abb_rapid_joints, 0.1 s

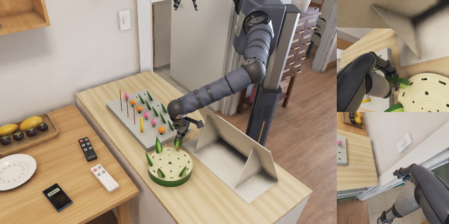R joints 145 56 -112 136 92 -78 78, 402 -181 455, 0 0 -100, 100 0 0, 96, tips 15 -12 123, 21 106 124, 4 106 125, -13 107 122, -28 104 102. L joints 67 78 -94 67 124 -78 -140, 406 544 115, 21 6 -98, 42 89 15, 7, tips 16 -37 125, 23 -58 125, 6 -58 125, -10 -41 62, -22 -40 56. Torso joints 821. Base. Camera 411 1485 959, 4 -80 -60, -100 -6 2
T_ROB_R: MoveAbsJ [144.7,55.9,-112.0,135.7,91.8,-78.0,77.7], vmax, fine, tool0;
T_ROB_R: g_MoveTo 96.0;
T_ROB_R: Set_thumb [14.9,-12.0,123.1];
T_ROB_R: Set_index [21.1,105.7,124.2];
T_ROB_R: Set_middle [3.9,106.2,125.3];
T_ROB_R: Set_ring [-12.5,106.7,121.6];
T_ROB_R: Set_little [-28.2,104.4,102.2];
T_ROB_L: MoveAbsJ [67.2,77.7,-93.5,67.2,124.2,-77.9,-140.2], vmax, fine, tool0;
T_ROB_L: g_MoveTo 6.7;
T_ROB_L: Set_thumb [15.5,-36.7,124.5];
T_ROB_L: Set_index [23.2,-58.4,125.3];
T_ROB_L: Set_middle [6.3,-58.2,125.5];
T_ROB_L: Set_ring [-9.6,-40.7,61.6];
T_ROB_L: Set_little [-21.6,-40.0,56.1];
Set_torso [821.0];
Set_base [0.0,0.0,0.0];

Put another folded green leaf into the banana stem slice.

T_ROB_L: MoveAbsJ [67.1,77.8,-93.5,67.4,124.1,-77.7,-140.5], vmax, fine, tool0;
T_ROB_L: g_MoveTo 0.0;
T_ROB_L: Set_thumb [15.4,-41.2,123.2];
T_ROB_L: Set_index [23.6,-57.3,125.3];
T_ROB_L: Set_middle [6.2,-56.2,124.7];
T_ROB_L: Set_ring [-9.7,-40.8,61.3];
T_ROB_L: Set_little [-20.9,-39.5,56.4];
